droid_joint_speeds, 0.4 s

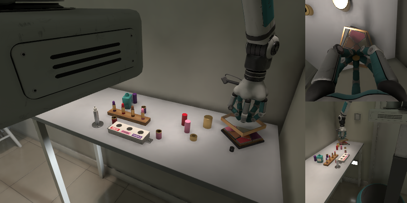R joints 14 68 78 0 34 48, 641 -149 84, 0 0 -100, 46 -89 0, 13, tips 0 -15 143, 14 -5 142, 9 12 142, -8 12 142, -14 -4 142. Torso joints 887. Base. Camera -13 -269 454, 68 57 -46, 63 -77 -1

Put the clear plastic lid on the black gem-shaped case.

[0.02, 0.11, -0.07, 0.01, -0.05, 0.12, 1.00, 0.000, 0.000, 0.000, 0.000, 0.000, 0.000, 0.001, 0.002, 0.003, 0.000, 0.000, 0.000, 0.001, -0.003, 0.000, 0.000, 0.000, 0.000, 0.000]
